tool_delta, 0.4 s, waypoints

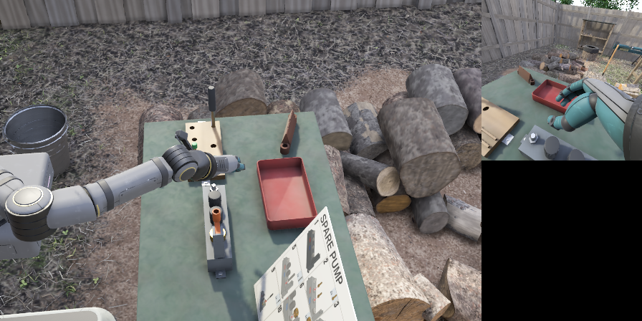R -52 1022 1064, -8 81 59, 99 0 14, 30, tips 13 18 104, 20 61 105, 5 61 105. Base. Camera 1194, -1 68 73, 100 1 0

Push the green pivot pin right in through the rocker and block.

R596480629499487504501t500500500i500500500m500500500
